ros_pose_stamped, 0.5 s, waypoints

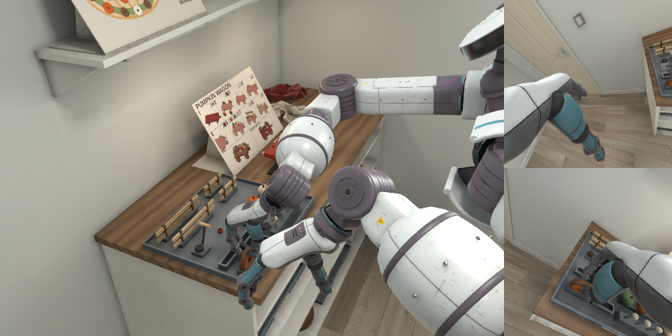R 616 302 80, 0 0 -100, 100 2 0, 12, tips 22 40 153, 34 73 155, 9 72 155. L 378 538 269, 1 0 -100, -83 -56 -1, 119, tips 21 14 152, 30 -130 154, 6 -130 154. Base. Camera 120 1052 897, 44 -72 -53, -87 -49 -6
right_pose: {position: {x: 0.6164, y: 0.3015, z: 0.0802}, orientation: {x: 0.701, y: 0.713, z: 0.001, w: 0.002}}
right_gripper: {position: 0.0116}
right_thumb: {thumb_x: 0.0217, thumb_y: 0.0404, thumb_z: 0.1535}
right_index: {index_x: 0.0336, index_y: 0.0727, index_z: 0.1547}
right_middle: {middle_x: 0.0088, middle_y: 0.0719, middle_z: 0.1551}
left_pose: {position: {x: 0.3784, y: 0.5384, z: 0.2685}, orientation: {x: -0.884, y: 0.468, z: -0.003, w: 0.002}}
left_gripper: {position: 0.1190}
left_thumb: {thumb_x: 0.0215, thumb_y: 0.0137, thumb_z: 0.1519}
left_index: {index_x: 0.0299, index_y: -0.1296, index_z: 0.1536}
left_middle: {middle_x: 0.0058, middle_y: -0.1301, middle_z: 0.1545}
base: {forward: 0.0000, left: 0.0000, turn_left: 0.000}

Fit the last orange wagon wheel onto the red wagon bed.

right_pose: {position: {x: 0.6165, y: 0.3014, z: 0.0802}, orientation: {x: 0.701, y: 0.713, z: 0.001, w: 0.002}}
right_gripper: {position: 0.0000}
right_thumb: {thumb_x: 0.0237, thumb_y: 0.0597, thumb_z: 0.1472}
right_index: {index_x: 0.0326, index_y: 0.0637, index_z: 0.1519}
right_middle: {middle_x: 0.0080, middle_y: 0.0625, middle_z: 0.1506}
left_pose: {position: {x: 0.3787, y: 0.5384, z: 0.2688}, orientation: {x: -0.884, y: 0.468, z: -0.003, w: 0.002}}
base: {forward: 0.0001, left: 0.0000, turn_left: 0.000}
